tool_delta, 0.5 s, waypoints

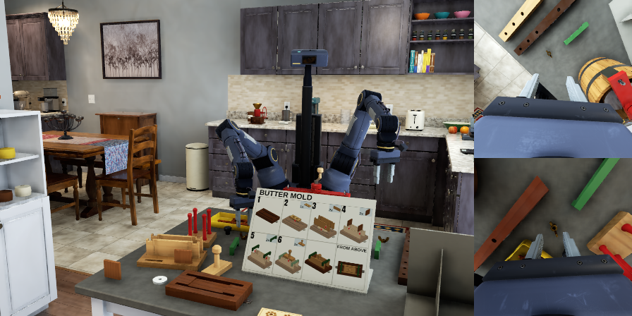R 28 599 1735, 0 100 0, -90 1 -43, 40. L 581 407 1698, -1 100 0, -93 -1 -37, 56. Base. Camera 669, 0 18 98, 100 0 0

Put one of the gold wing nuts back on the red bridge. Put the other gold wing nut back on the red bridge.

R500500505500500501500 L507482699500500451500 B500500500
